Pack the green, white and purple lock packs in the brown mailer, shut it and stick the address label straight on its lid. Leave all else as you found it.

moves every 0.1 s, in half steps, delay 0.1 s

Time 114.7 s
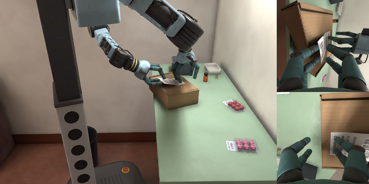C529 R551630523507600503406508466060t518461631i519537631m481538631r481461631e534557448 L520626513582554519553416512016t518515631i519483631m481485631r481515631e444579570

Ri500503500
R500504500
R500498500i500503501
R495490497i500503501 Li500500499
R488482496i500503501
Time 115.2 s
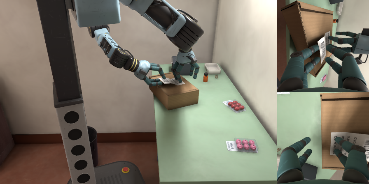C529 R552630523507600503406508466061t518461631i519539631m481539631r481461631e534557448 L520626513582555519553416512016t518515631i519483632m481485631r481515631e444579570

R476480491500500500500i500501500 Li500499499
R464486487499500504500i500499500
R462498487497500505500
R471512489497500505500
R481518494i500499500
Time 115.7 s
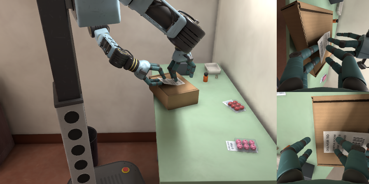C529 R546628521506600502406506466063t518461631i519540631m481540631r481461631e534557445 L520626513582555519553416512017t518515631i519482631m481485631r481515631e444579570

R491522497
R496518499
R497514499
R499512498i500499500 Li500501500
Rm500499500 Li500502500
